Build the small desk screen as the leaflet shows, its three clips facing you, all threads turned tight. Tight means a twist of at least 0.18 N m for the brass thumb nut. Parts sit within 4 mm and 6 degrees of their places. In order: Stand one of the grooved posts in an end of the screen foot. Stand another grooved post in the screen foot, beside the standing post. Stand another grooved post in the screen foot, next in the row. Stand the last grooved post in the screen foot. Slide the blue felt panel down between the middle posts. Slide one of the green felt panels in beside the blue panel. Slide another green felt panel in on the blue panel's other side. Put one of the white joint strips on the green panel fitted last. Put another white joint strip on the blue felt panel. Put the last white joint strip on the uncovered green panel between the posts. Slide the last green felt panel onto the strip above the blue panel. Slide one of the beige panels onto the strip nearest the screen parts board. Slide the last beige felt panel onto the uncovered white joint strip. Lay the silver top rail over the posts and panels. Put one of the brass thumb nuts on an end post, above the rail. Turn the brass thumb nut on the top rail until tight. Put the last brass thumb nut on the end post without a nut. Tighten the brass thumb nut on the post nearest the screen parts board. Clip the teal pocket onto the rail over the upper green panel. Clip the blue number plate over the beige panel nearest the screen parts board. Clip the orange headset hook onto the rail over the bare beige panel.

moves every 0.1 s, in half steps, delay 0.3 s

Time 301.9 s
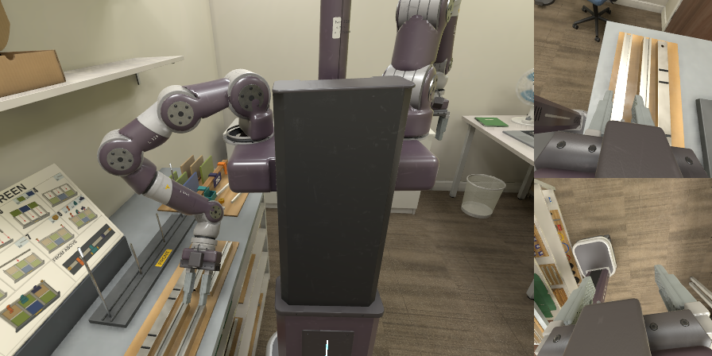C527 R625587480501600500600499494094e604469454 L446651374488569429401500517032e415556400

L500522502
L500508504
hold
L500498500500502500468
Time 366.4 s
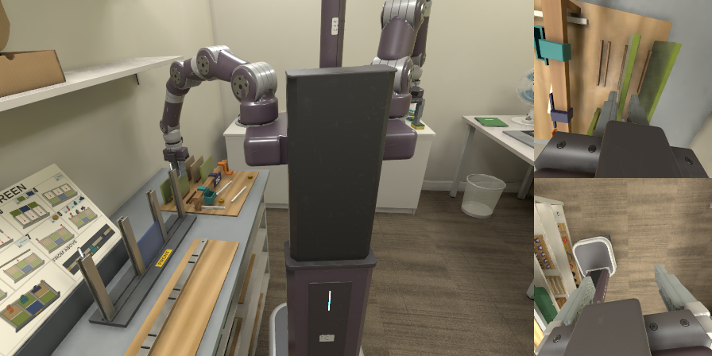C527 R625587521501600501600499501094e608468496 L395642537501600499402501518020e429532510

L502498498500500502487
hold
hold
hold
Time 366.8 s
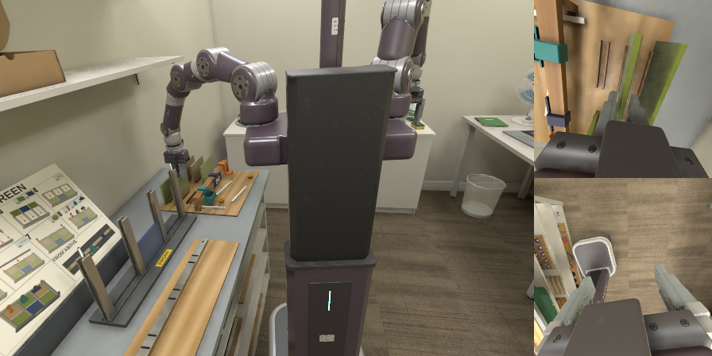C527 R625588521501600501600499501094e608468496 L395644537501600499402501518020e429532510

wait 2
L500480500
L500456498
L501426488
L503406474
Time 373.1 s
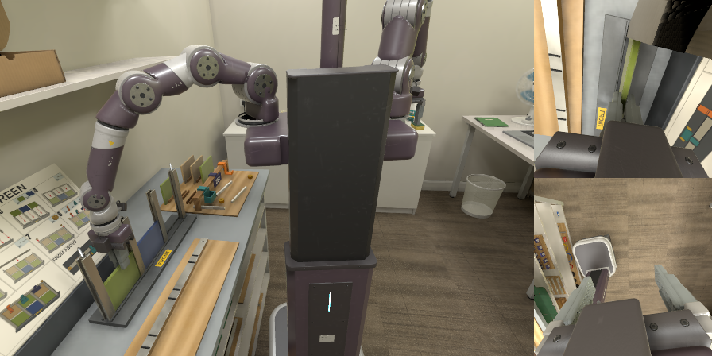C527 R626588521501600501600499501094e608468496 L391642401500600501401500516013e424528422

L500494500
L502476500
L502454502
L502420504500502500500
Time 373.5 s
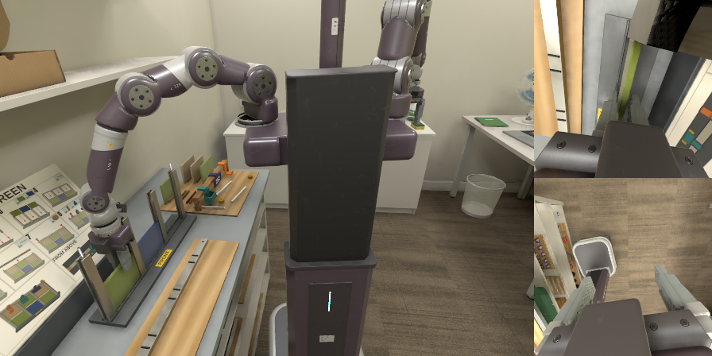C527 R625587521501600501600499501094e608468496 L391643401501600501401501516020e424528422

L504390508500504500500
L509374516500508500500
L516372527500514500500
L525378547500526498500
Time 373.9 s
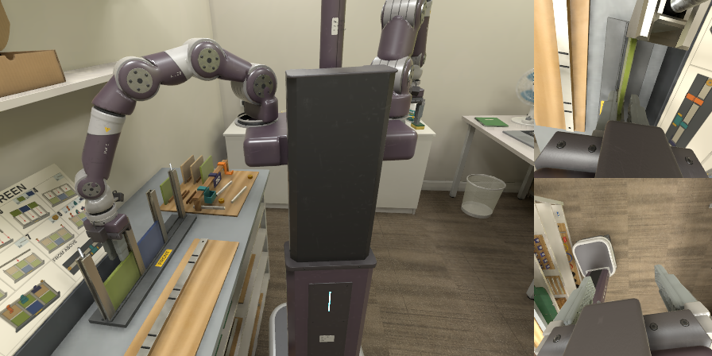C527 R625587521501600501600499501094e608468496 L391630402500600500401500517020e425520423

L534392566500538498500
L545430592502550498500
L554466611502562498500
L559498621502568498500
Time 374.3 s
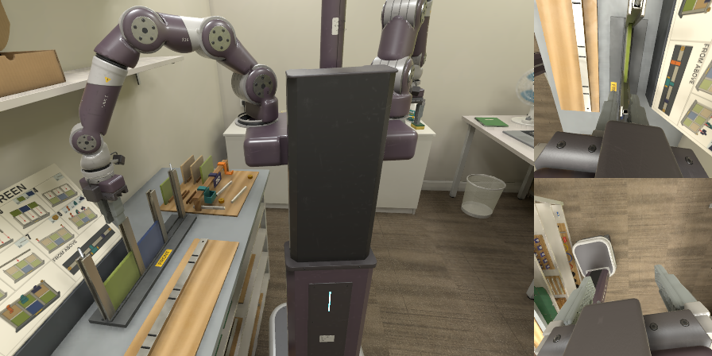C527 R625587521501600501600499501094e608468496 L395602411500600499406500534020e433491432

L557518625502570498500
L555526627502572498500
L552528629502574498500
L546528630502572498500
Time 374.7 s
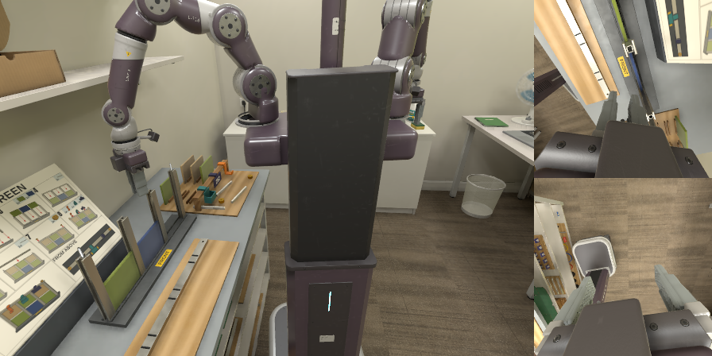C527 R625587521501600501600499501094e608468496 L405599432500600500427500569020e438482442

L542526630502572500500
L536526632502572500500
L532528634502574500500
L526528635502574498500
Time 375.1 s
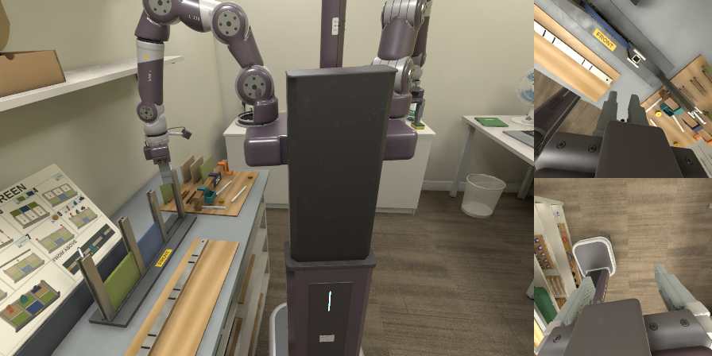C527 R625587521501600501600499501094e608468496 L416606462500600499478501597020e437483463

L520526633502574498500
L514526635504572500500
L510528638504574500500
L506528636502574500500
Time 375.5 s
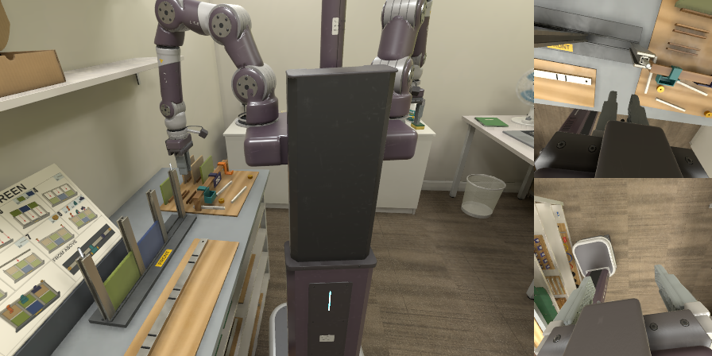C527 R625587521501600501600499501094e608468496 L420611487501600498524502597020e438486479

L500526636502572500500
L494526635504570500500
L490526635504570498500
L486526635502570500500
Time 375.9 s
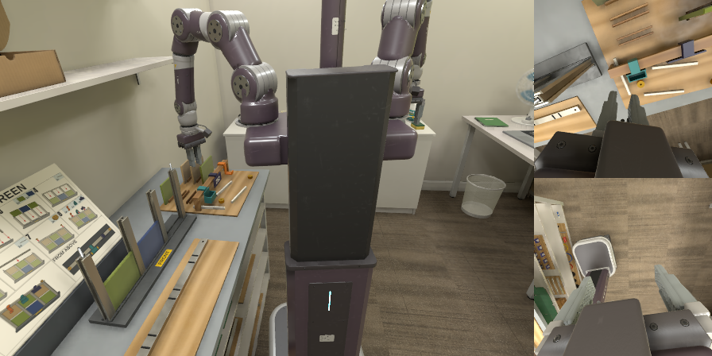C527 R625588521501600501600499501094e608468496 L421617519500600498574501567020e442496503

L482524631502568500500
L481524627504566500500
L483526615504560500500
L484526597502552500500
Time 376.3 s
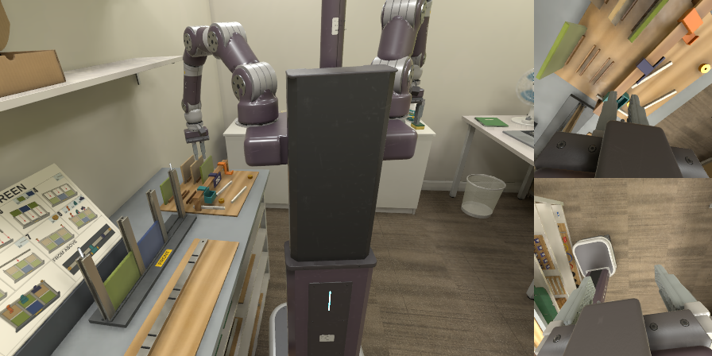C527 R625588521501600501600499501094e608468496 L418623547500600498597500523020e444509517

L486526577502540500500
L492528543504524502500
L499526516
L500516502
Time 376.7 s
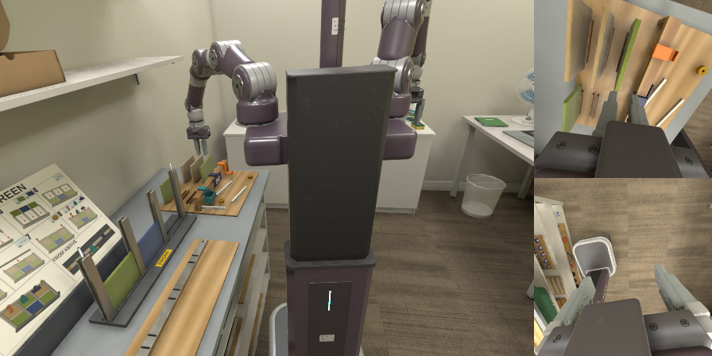C527 R625588521501600501600499501094e608467496 L414629568501600498599499486020e445527525

hold
L502498498500500500500
L502498500
hold
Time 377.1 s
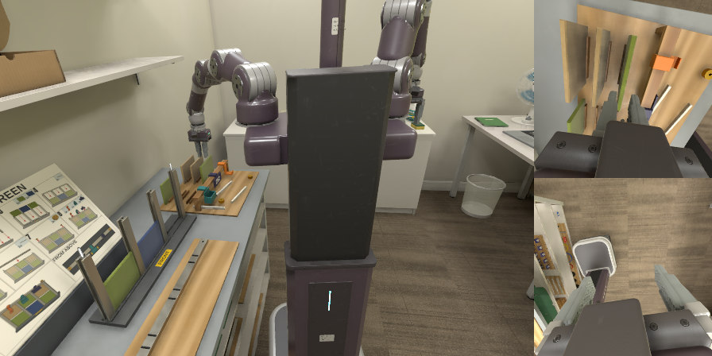C527 R625587521501600501600499501094e608467496 L414632570500600500598500482020e445532526

hold
hold
hold
L500498496
L500498494
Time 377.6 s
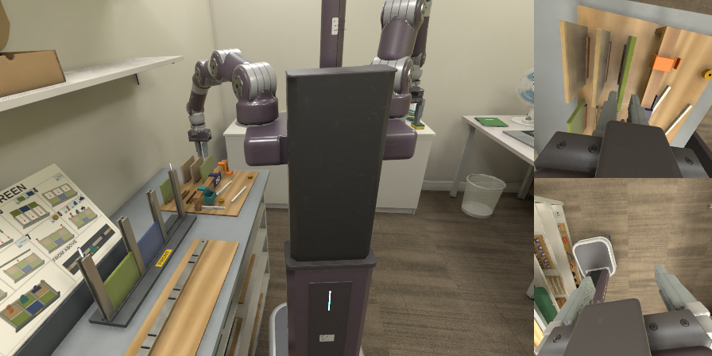C527 R625588521501600501600499501094e608467496 L414632571500600499598500482020e445532526

hold
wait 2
L500510498
L500526498
L500538498
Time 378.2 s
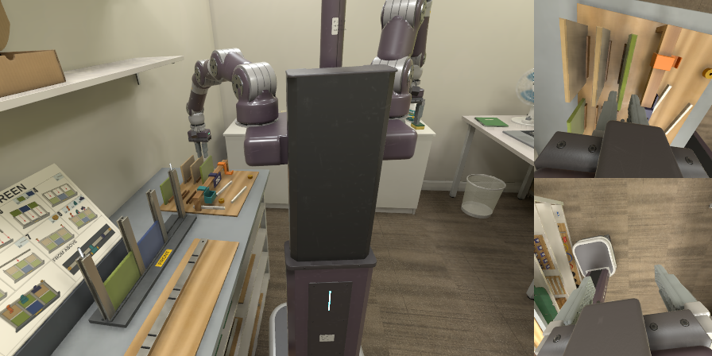C527 R625588521501600501600499501094e608467496 L414633570500600499598500482020e445532526

L500540498
L502536498
L500524498
L502512498
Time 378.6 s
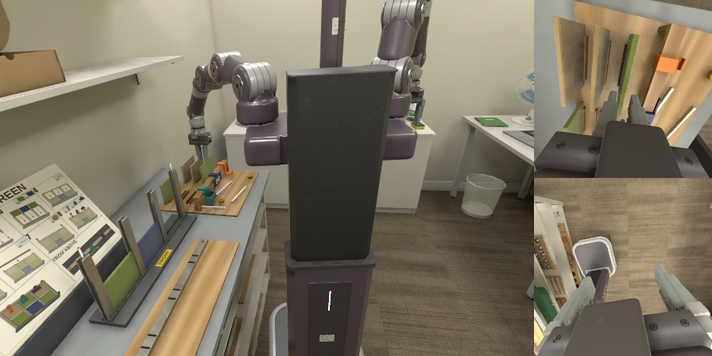C527 R625588521501600501600499501094e608467496 L414639570500600499598499482020e445540526

hold
hold
L500498498502502500487
hold
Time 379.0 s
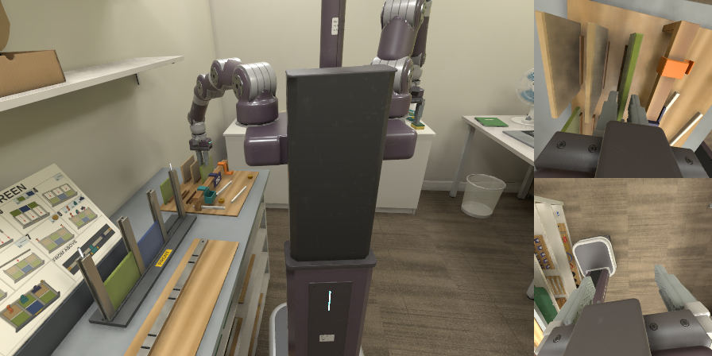C527 R625588521501600501600499501094e608467496 L414644570500600499598499482020e445544526

L502498498500500500500
L502498498
hold
hold
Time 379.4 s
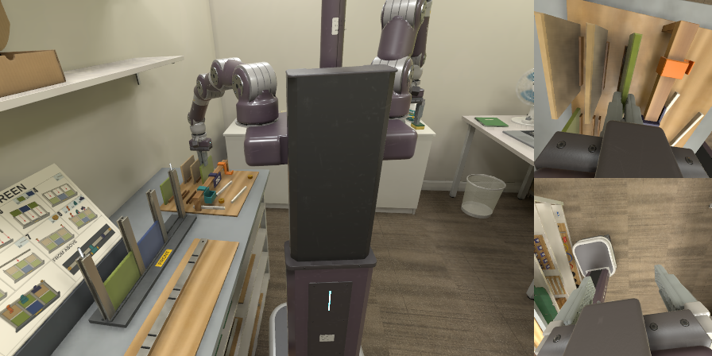C527 R625588521501600501600499501094e608467496 L414644570500600500598500481008e445543526

L500480498
L502460496
L505432488
L509414475
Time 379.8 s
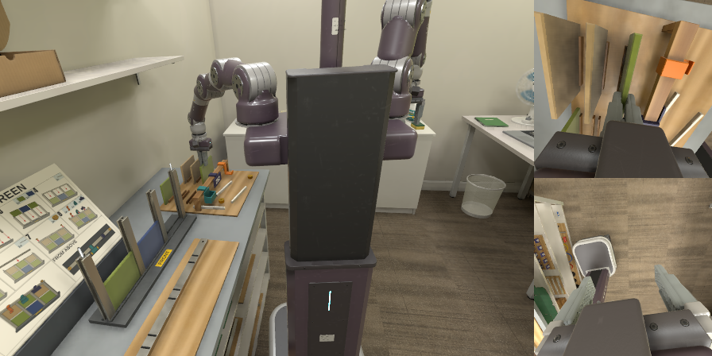C527 R625588521501600500600499501094e608468496 L414642570500600500598500481008e445542526

L519414445
L529426416
L532432396
L530436388498498500500
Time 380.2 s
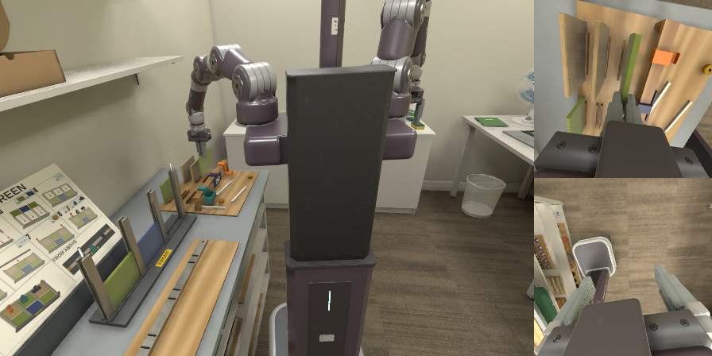C527 R625588521501600500600499501094e608467496 L416627565500600500598500481008e445522524

L525438382
L519438381
L511438383
L505438384
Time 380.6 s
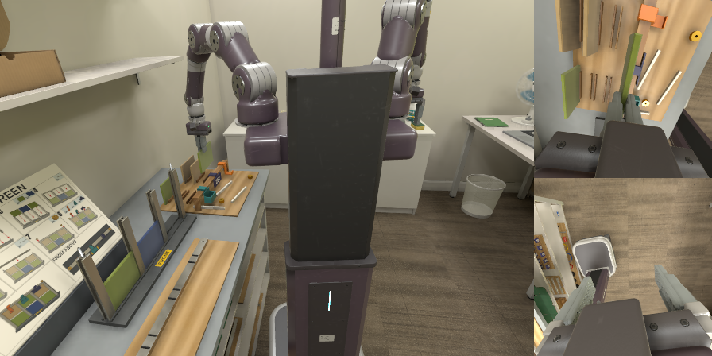C527 R625588521501600500600499501094e608468496 L421615545499600501598501482008e447504516

L497436382498498498500
L489436382
L479436385
L473436385
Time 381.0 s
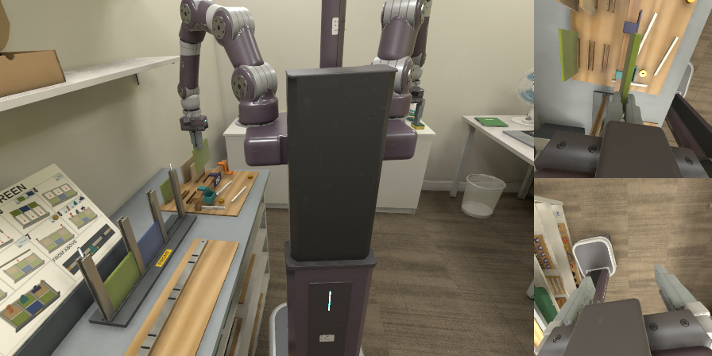C527 R625588521501600500600499501094e608468496 L423601518500600501598501482008e449483496

L466438388
L458438390
L450438393498498500500
L446442399
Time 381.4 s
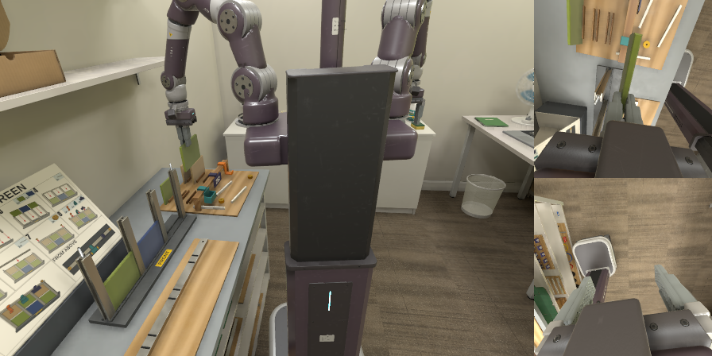C527 R625588521501600500600499501094e608468496 L419589497500600501599500483008e451474483

L445452409
L452472425
L463512446
L474548465
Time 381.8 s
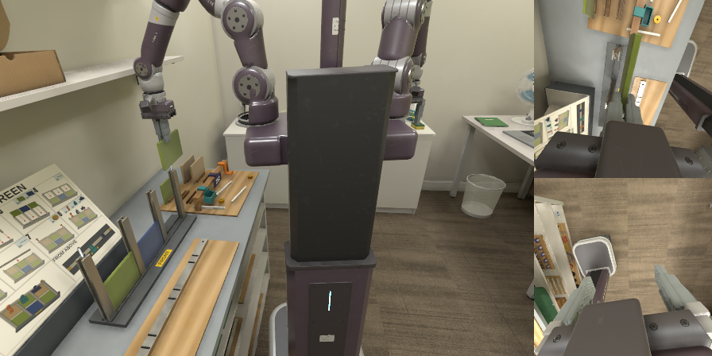C527 R625588521500600501600500501094e608468496 L409577476500600501599500484008e453468469

L485556481
L494544492
L500526498
hold
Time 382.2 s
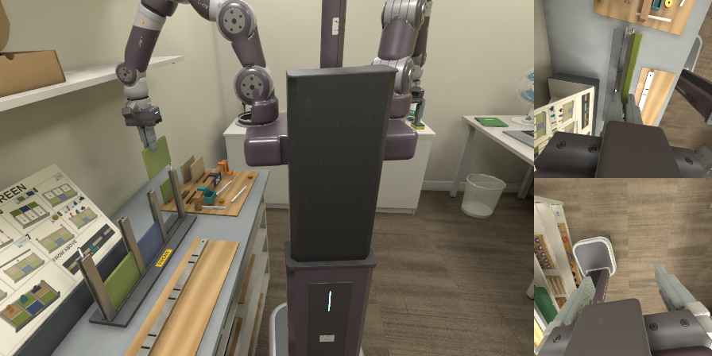C527 R625587521500600501600500501094e608468496 L402581466501600501599500484008e447471464

hold
hold
hold
hold
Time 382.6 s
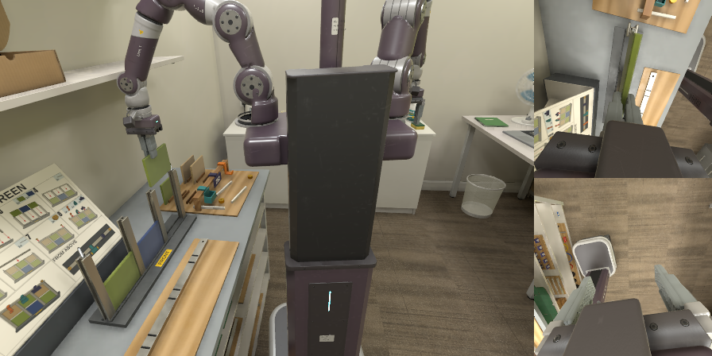C527 R625587521501600501600499501094e608468496 L401586465500600500599500484008e443474464

hold
L500500502
hold
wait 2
L502508498
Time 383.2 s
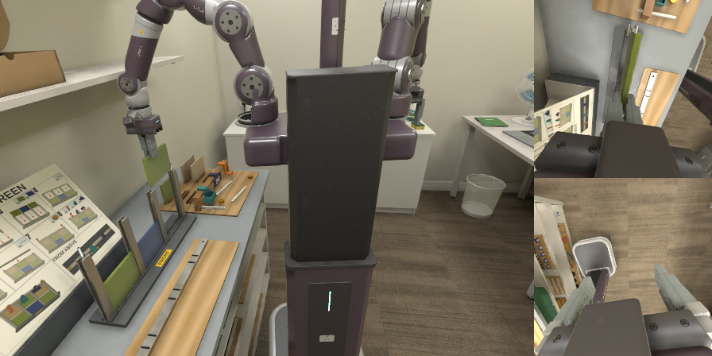C527 R625587521501600501600499501094e608468496 L401586466500600500599500484008e443474464

L502522498
L500544498
L500564500
L500586500
L500602500
